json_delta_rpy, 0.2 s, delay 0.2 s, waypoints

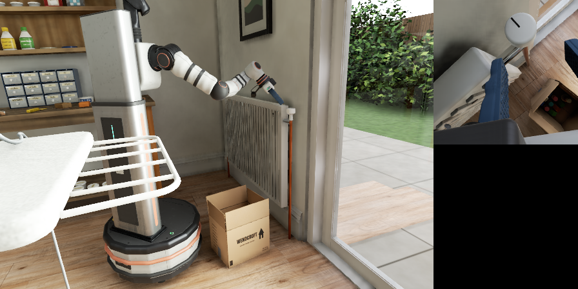R 434 -568 803, 20 -60 -78, -95 -31 0, 59. Camera -957 -926 990, 85 45 -28, 45 -89 -6

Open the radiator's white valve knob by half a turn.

{"arm": {"position": {"x": 4.7, "y": -17.3, "z": -12.1}, "rotation": {"roll": -0.9, "pitch": -0.5, "yaw": 17.0}}}
